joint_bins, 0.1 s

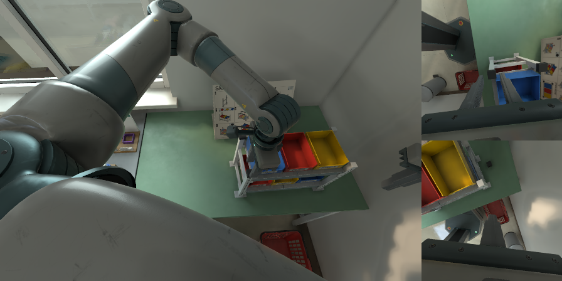R joints 83 65 -93 119 -97 83 -126, 505 -362 347, 0 1 -100, 1 -100 -1, 0. L joints 86 17 -102 129 -102 82 55, 389 15 326, 0 0 -100, 85 53 0, 43. Torso joints 940. Base. Head 27 58. Camera 118 29 871, 47 24 -85, 45 -89 0

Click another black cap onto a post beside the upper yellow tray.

128 128 128 127 128 128 127 0 128 128 128 127 128 128 127 85 128 131 128 126 128 128
